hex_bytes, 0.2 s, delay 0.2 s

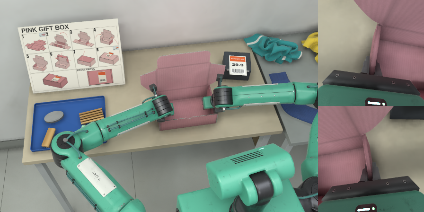R 211 1253 899, -7 88 46, 99 0 14, 9. L -21 1263 861, -7 89 45, 99 1 15, 9. Base. Camera 1286, -1 81 58, 100 1 0

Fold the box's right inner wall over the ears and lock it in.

80381F801800800800FF5800800800800800800EDF800800800
